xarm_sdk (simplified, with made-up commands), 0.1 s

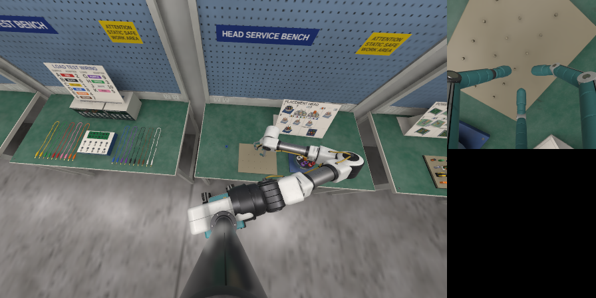R 337 -395 115, 1 0 -100, 97 -23 1, 35, tips 0 -24 199, 21 12 200, -21 12 200. Base. Camera 28 -27 1180, 35 -9 -93, -26 -96 -1
arm.set_servo_cartesian([336.8, -395.2, 115.4, 179.4, -0.3, 76.5])
arm.set_gripper_position(170)
arm.move_thumb(0.0, -24.0, 199.5)
arm.move_index(20.6, 11.8, 199.5)
arm.move_middle(-20.8, 11.7, 199.8)
base.move(0.0, 0.0, 0.0)

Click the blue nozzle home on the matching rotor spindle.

arm.set_servo_cartesian([375.5, -334.3, 101.2, 179.5, -0.3, 76.0])
arm.set_gripper_position(167)
arm.move_thumb(0.0, -23.7, 199.4)
arm.move_index(20.5, 11.9, 199.6)
arm.move_middle(-20.8, 11.6, 199.9)
base.move(0.0, -0.1, 0.0)
